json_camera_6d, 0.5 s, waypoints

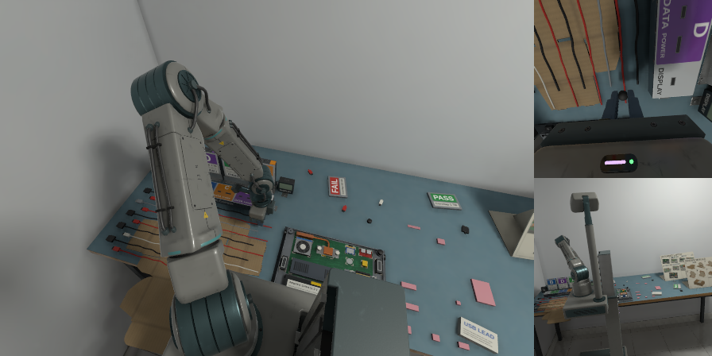R -20 151 888, 0 66 75, 27 -72 63, 16. Base. Head -74 49. Camera 815, 0 -66 -75
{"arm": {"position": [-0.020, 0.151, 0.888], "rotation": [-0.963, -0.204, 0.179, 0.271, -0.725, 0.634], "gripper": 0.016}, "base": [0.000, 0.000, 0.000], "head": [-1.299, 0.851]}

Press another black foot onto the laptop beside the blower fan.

{"arm": {"position": [0.077, 0.168, 0.861], "rotation": [-0.964, -0.197, 0.178, 0.265, -0.725, 0.636], "gripper": 0.000}, "base": [0.001, 0.000, 0.001], "head": [-1.288, 0.850]}
